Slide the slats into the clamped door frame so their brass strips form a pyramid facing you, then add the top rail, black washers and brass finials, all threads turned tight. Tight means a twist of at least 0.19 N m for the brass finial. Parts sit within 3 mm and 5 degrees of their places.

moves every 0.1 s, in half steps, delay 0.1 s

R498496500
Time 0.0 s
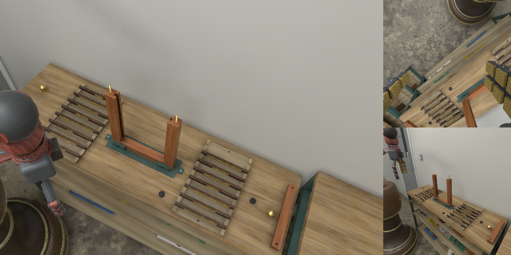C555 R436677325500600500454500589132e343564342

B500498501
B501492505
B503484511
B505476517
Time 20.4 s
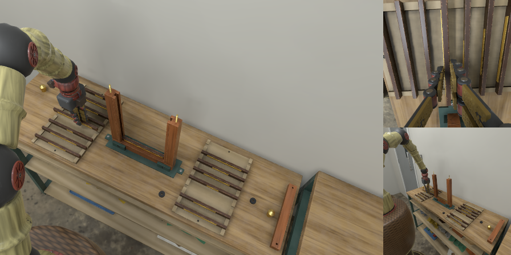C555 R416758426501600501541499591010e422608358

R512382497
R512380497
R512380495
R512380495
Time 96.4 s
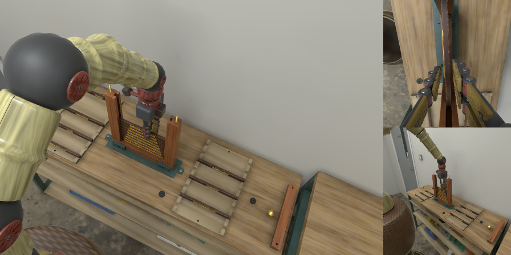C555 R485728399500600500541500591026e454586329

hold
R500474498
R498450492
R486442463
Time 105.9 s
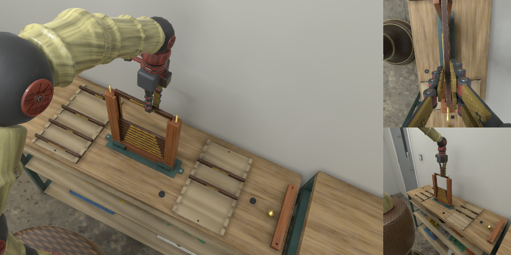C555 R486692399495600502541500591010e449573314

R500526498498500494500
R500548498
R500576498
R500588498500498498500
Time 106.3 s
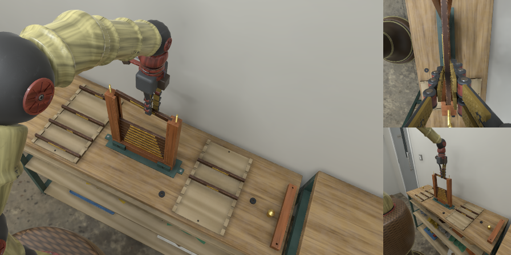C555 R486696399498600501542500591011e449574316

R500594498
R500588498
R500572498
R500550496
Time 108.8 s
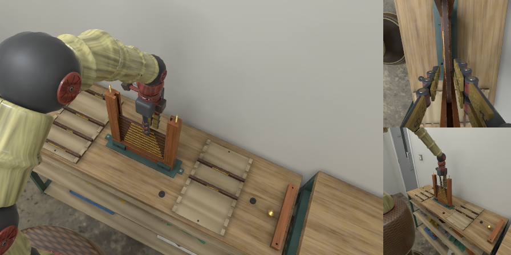C555 R485719398500600501541499591027e452581324

R448474413
R438494409
R425518428
R412536462
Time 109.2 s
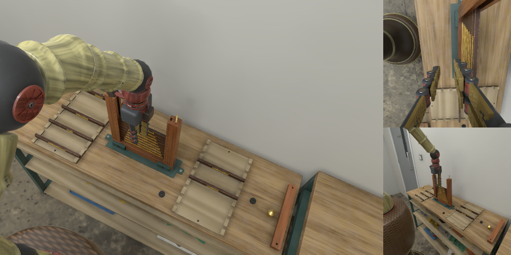C555 R475714383500600501541499591027e445574311

R406550497
R405556519
R406558529
R404556529
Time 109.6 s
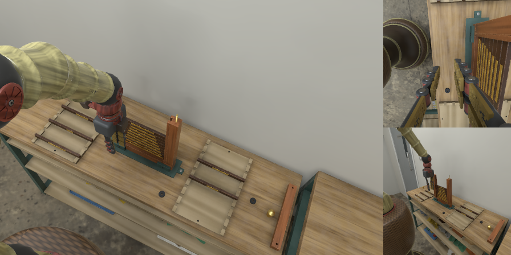C555 R457723380500600501541499591027e440576313

R404556529
R404556529502500500500
R406558529
R406558531
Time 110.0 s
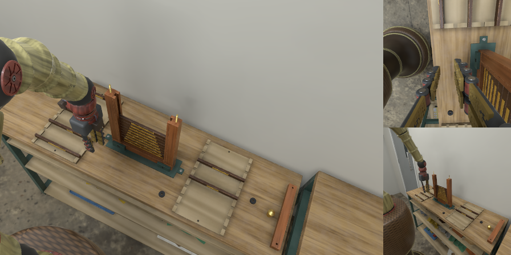C555 R438735387501600500541500591027e433582324

R406558531
R406556531
R408554532
R417550528
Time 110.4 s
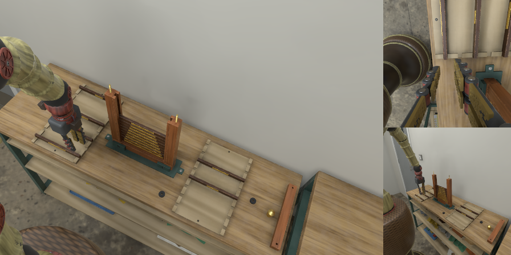C555 R419748393501600500541499591027e424591336

R433540523
R453526516
R478512507
R494502502
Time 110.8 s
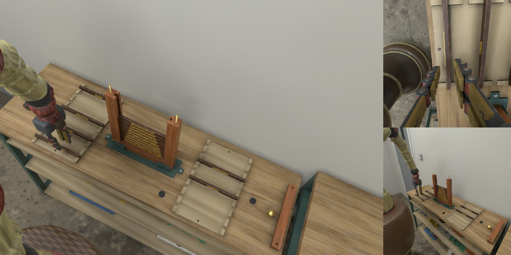C555 R405757398501600500541499591027e415598343

hold
hold
hold
hold
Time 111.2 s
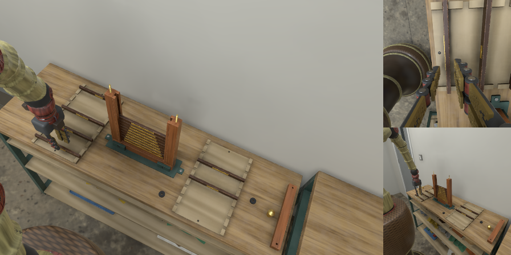C555 R404757399500600501541499591027e415599344

R500508498
R502522498
R502534498
R502538498
R502530498
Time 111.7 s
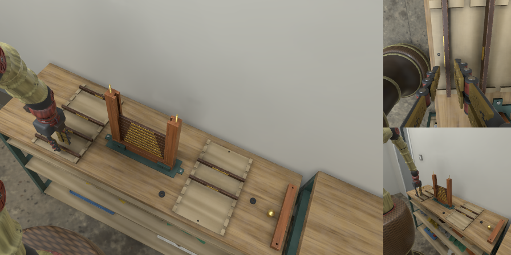C555 R404762399500600501541499591027e415602346

R502520496500502500473
R500508498
R500502498
R500498498
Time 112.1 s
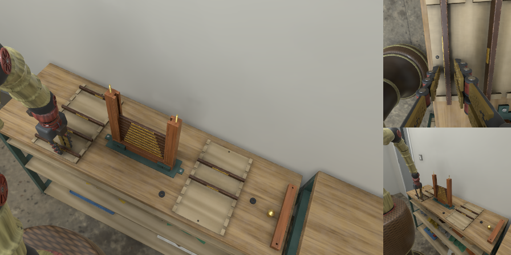C555 R404767399500600500542500591027e414606349

hold
hold
hold
hold
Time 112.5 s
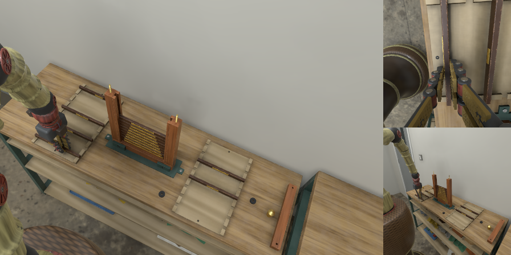C555 R404767399500600500542499591010e414606349

hold
R502472498
R502444498
R508410502
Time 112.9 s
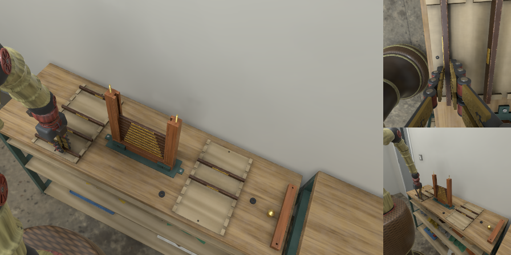C555 R404766399501600500542499591010e414605348

R514394507
R517382513
R519382517
R521382517
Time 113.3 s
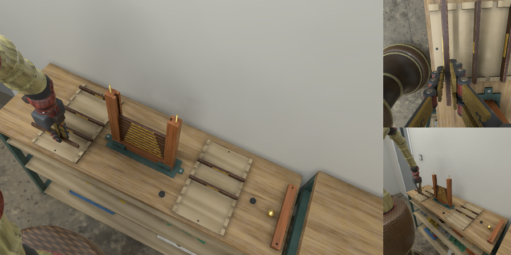C555 R406746400500600501542499591010e418592338

R523382517
R523380517
R521378517
R521380517
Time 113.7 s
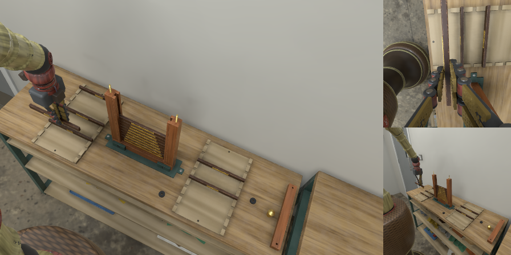C555 R410723404500600501542499591010e421582328

R523380517
R529382515
R539386512
R554392507
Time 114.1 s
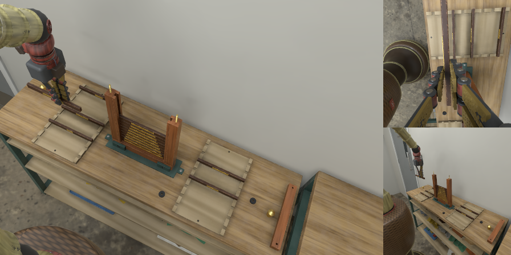C555 R416697408500600501542499591010e425573317

R568402501498500500500
R584416498500500502500
R598434493
R609454485500500502500
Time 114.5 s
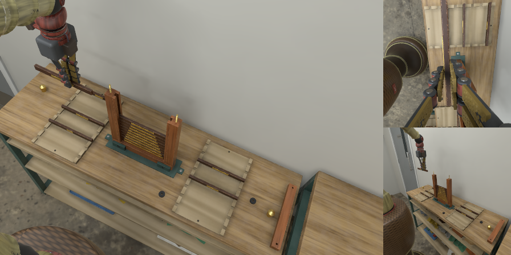C555 R428680409499600501542500591010e429569312

R613470480
R617484476500500502500
R617492476
R617496474502500500500
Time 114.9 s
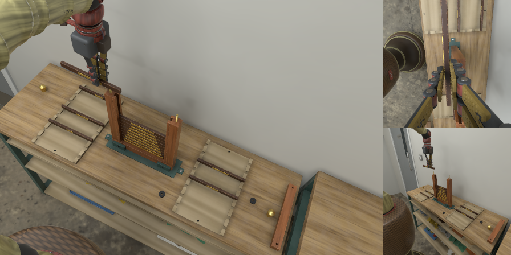C555 R450674406497600501542501591010e435568308

R617498474502500500500
R617502474
R611510475500500500500
R583542482
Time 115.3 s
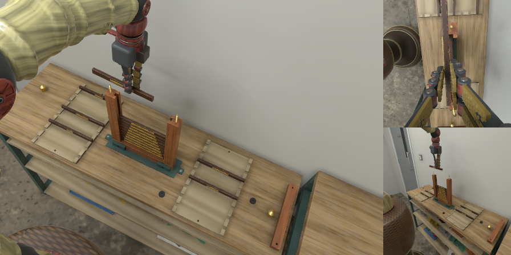C555 R474674401495600502542500591010e442568308

R549572488
R516576495
R500556498
R496528498
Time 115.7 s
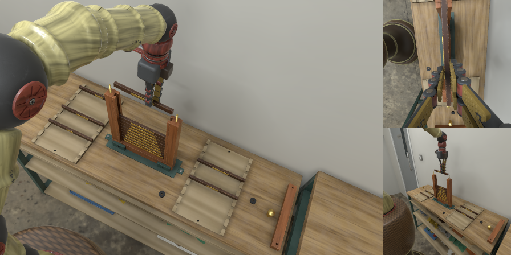C555 R486685399495600501542501591010e448571312

R498508498502500500500
hold
hold
R500506498
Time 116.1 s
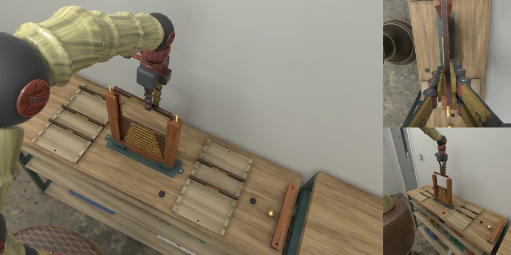C555 R485689399496600502542500591010e448572313

R500512500
R500510498
R504504496
R504504496498498496500
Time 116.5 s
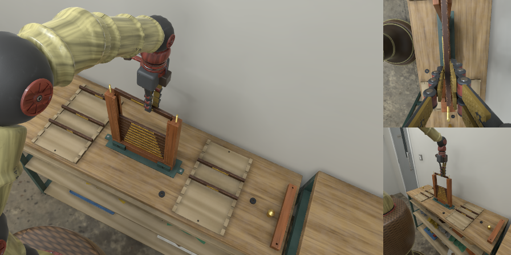C555 R486691399496600502542500591010e449573314

R502510496496498492500
R500530498
R498554498
R500582500
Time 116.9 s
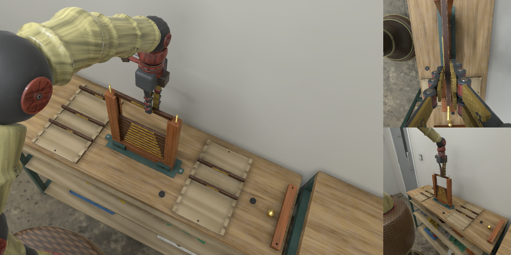C555 R486694399499600500541501591010e448574315

R500594498
R500590498500502498500
R500570498
R498542498
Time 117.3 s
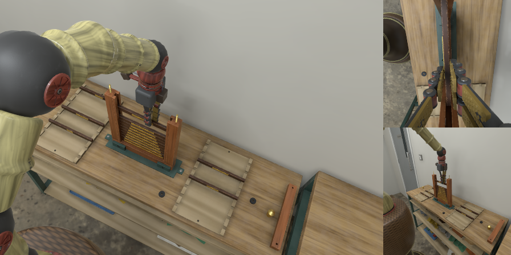C555 R485714399500600499541501591010e452581324

R500520496502500500517
R500508496
hold
hold
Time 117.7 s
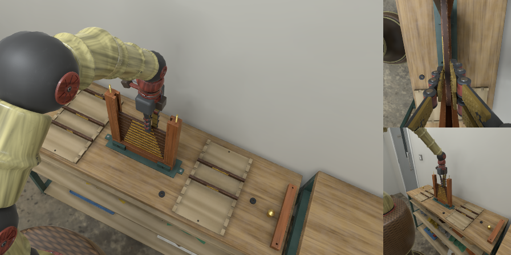C555 R485719399500600500541500591010e453582325

hold
hold
hold
hold
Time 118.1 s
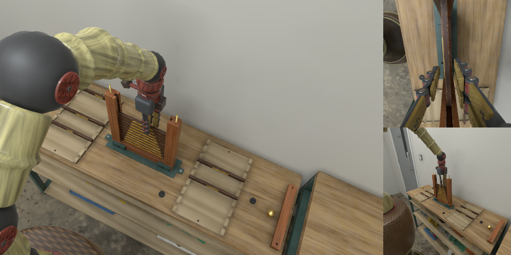C555 R485719399500600500541500591027e453582325

hold
R500472498
R498448492
R484442461
R468460424
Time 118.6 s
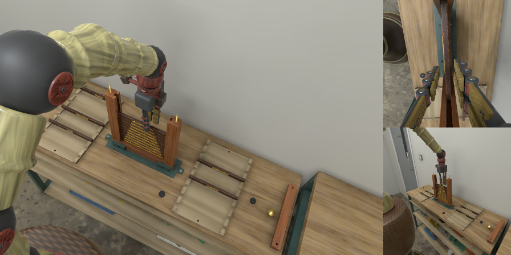C555 R485713398500600500541499591027e451580323

R459478398
R465494392
R505516400
R550532418
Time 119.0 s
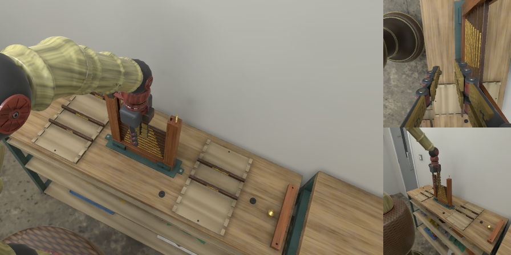C555 R477709378501600501541499591027e445572307

R585544436
R601546449
R605546451
R605544451
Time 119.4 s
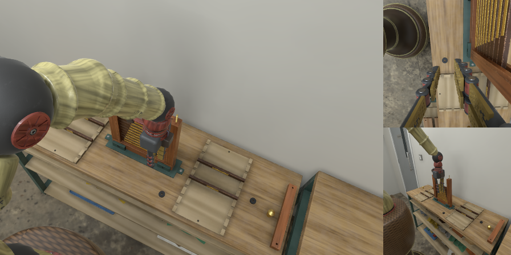C555 R494719366499600500541500591027e451574305

R604542453500500496500
R604544457
R604546465
R605550477
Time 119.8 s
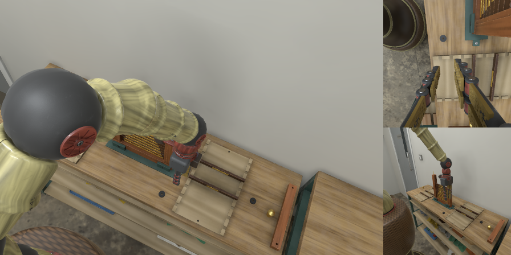C555 R515728357500600501542499591027e463579308

R606554497
R603556517500500498500
R594554543
R585554560
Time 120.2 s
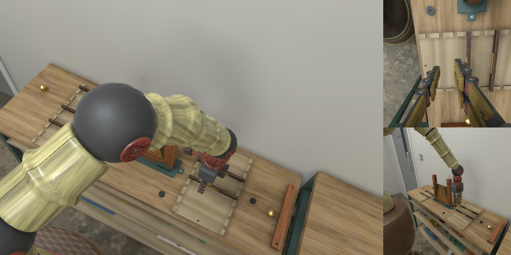C555 R538741359499600500542500591027e484593315

R576550574
R570550582
R566546583
R560544577
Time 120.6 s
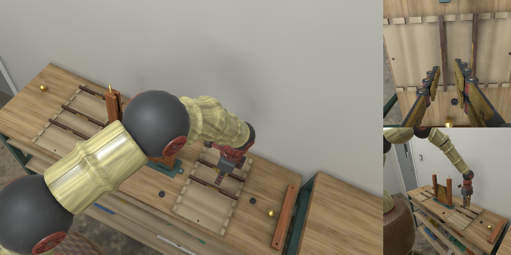C555 R552750372499600500542500591027e493604324

R549534562
R532524544
R517508523
hold
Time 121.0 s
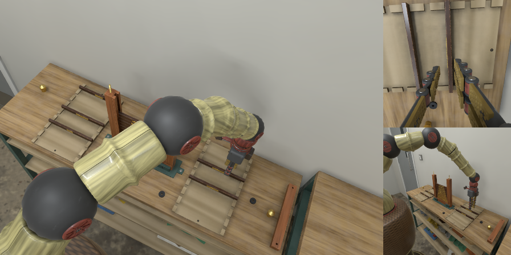C555 R561757384500600500542500591027e500617332

hold
hold
R498498502500500500500
hold
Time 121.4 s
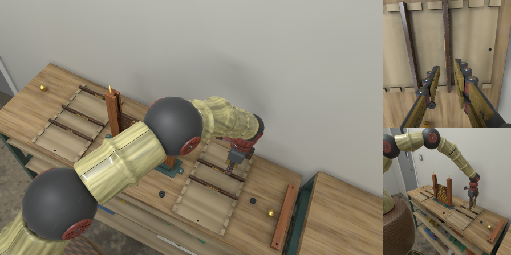C555 R561757384500600501542499591027e500618332

R498504500
R498516498
R498528498
R498536500
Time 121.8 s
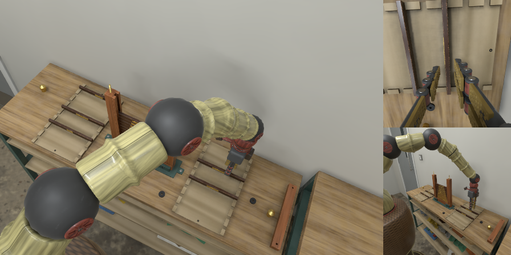C555 R561760384500600500542500591027e501620333

R498534502
R496526500
R498514500500500498473
hold
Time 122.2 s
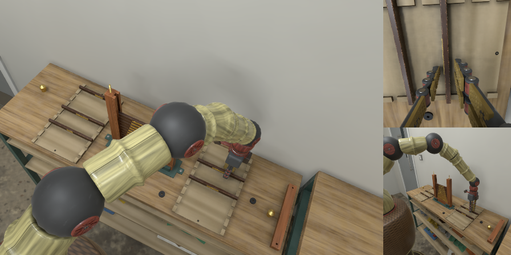C555 R561767385500600500542500591027e503625334

R496500498
hold
hold
hold
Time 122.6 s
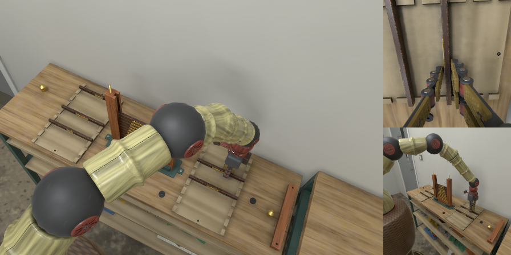C555 R561767384500600500542500591011e503625335

hold
hold
R498496500
hold
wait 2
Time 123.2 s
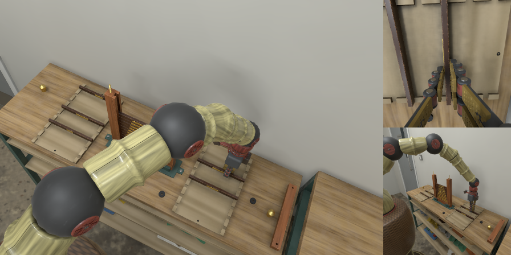C555 R561767384500600500541500591010e503625335

hold
R496496500
hold
hold
R496496500
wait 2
R498472498
R496444498
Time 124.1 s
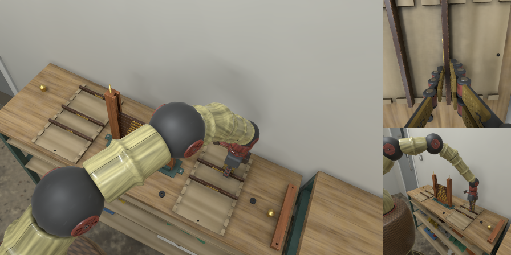C555 R561767385500600500541500591010e502624334

R494410498
R486394493
R484382493
R482380491
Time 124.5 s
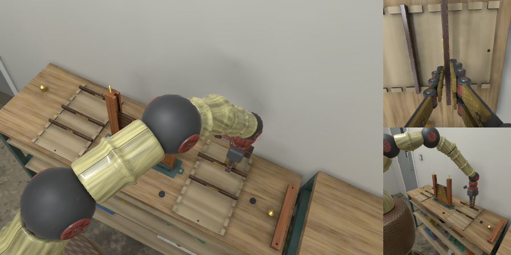C555 R560753384501600501542499591010e498615331

R482380493
R484380493
R482380491
R482380491
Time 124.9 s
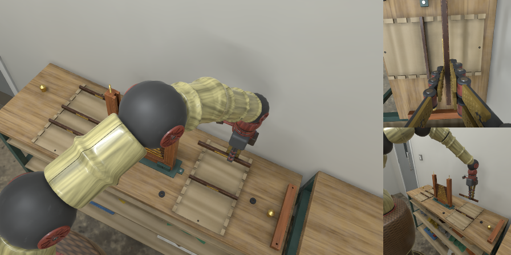C555 R557729383501600501542499591010e490600325

R480380491
R480380493
R474380495
R466384496
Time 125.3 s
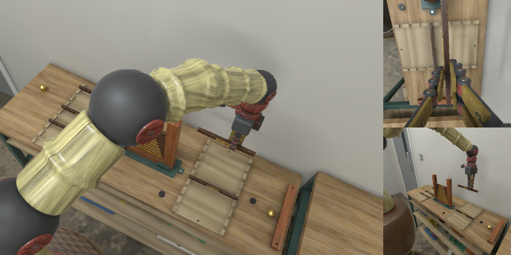C555 R553706381501600501542499591010e482588319

R450390502
R435400509500500502500
R417416516500500504500
R405432521
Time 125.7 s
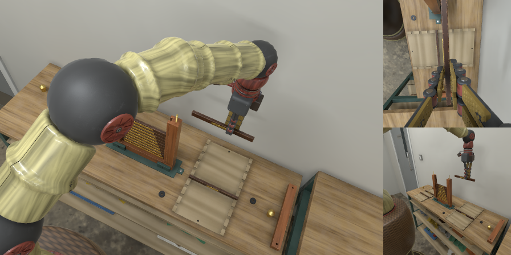C555 R545684382501600501542499591010e472579313

R395450527500498504500
R390468531500498504500
R386484532500500504500
R386492534502500504500
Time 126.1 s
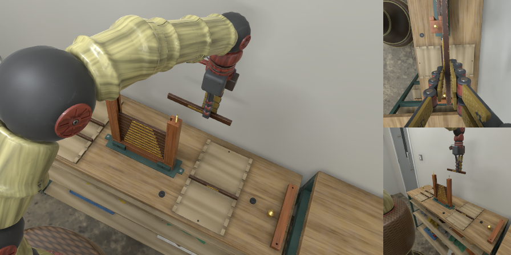C555 R525674387499600501541500591010e460573310

R386496534502500504500
R386498534502500504500
R386502532502500506500
R394512531
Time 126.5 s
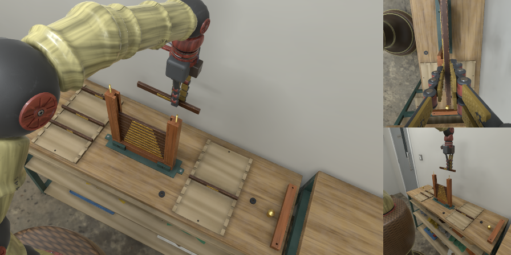C555 R502674394498600501541500591010e451570309

R423540522
R455570512
R484574501
R500554498
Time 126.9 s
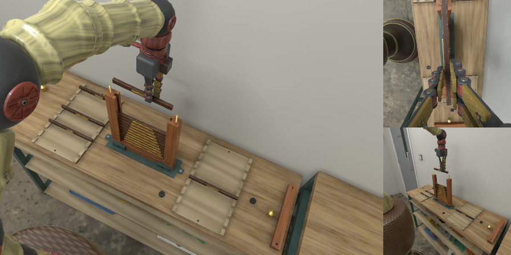C555 R485681400496600501541500591010e447571311

R504526494
hold
R500496496
hold
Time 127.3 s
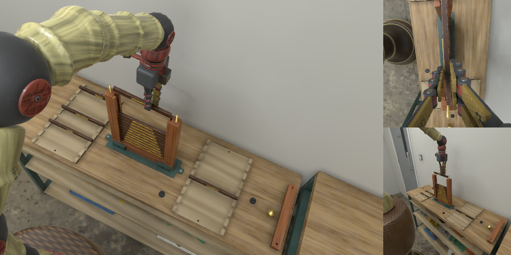C555 R485689399495600502541500591010e448572313

hold
hold
R504498498
R506498496
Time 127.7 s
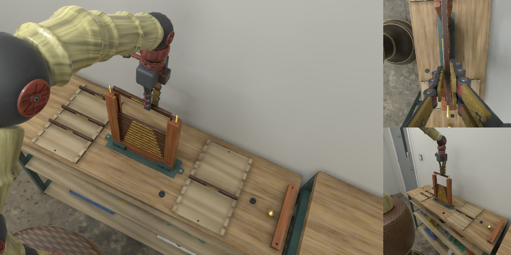C555 R485689400496600502541500591010e448572313

hold
hold
hold
R500504496
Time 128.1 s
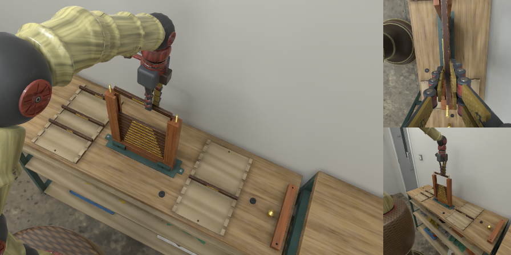C555 R486689399496600502541500591010e448573313

R502512496
R504512496
R506504496
R504504498498500496500
